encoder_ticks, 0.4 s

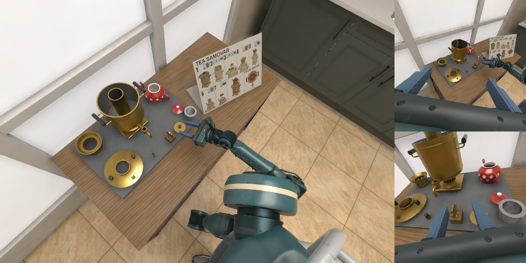R joints -45 10 45 127 -126 30 -20, 291 -500 145, 88 -27 -40, -29 -96 0, 46. L joints 89 41 -38 117 -76 75 5, 378 44 572, 29 -83 -48, -96 -26 -12, 110. Torso joints 406. Base. Camera 240 -121 971, -1 -41 -91, -98 -16 8
1535,2166,2560,3492,619,2391,1825,46,3061,2512,1618,3378,1178,2900,2099,110,406,0,0,2048

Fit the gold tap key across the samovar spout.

1548,2122,2463,3439,579,2307,1772,42,3061,2512,1618,3378,1178,2900,2099,110,406,0,0,2048
